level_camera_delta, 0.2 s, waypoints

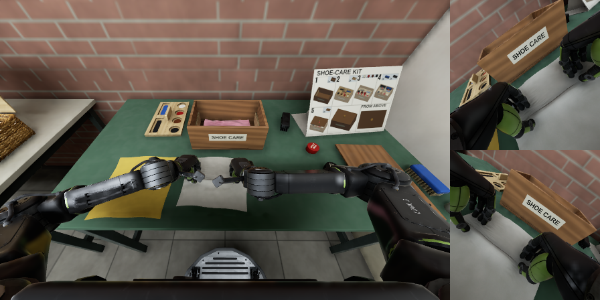R 33 511 305, -15 98 9, -11 -11 99, 9, tips 15 38 122, 21 60 124, 4 64 124, -12 61 122, -28 63 109. L -114 509 315, 14 99 6, -16 8 -98, 26, tips 16 -23 125, 21 -63 125, 4 -65 125, -12 -61 122, -28 -63 109. Base. Head 0 49. Camera 526, 0 75 66, 100 0 0

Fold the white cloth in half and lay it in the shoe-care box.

R500500500500500500497t500498500i500501500m500499500r500501500l500501500 L500502501501500500484t500486497i500505499m500502499r500502500l500502500 B501500500
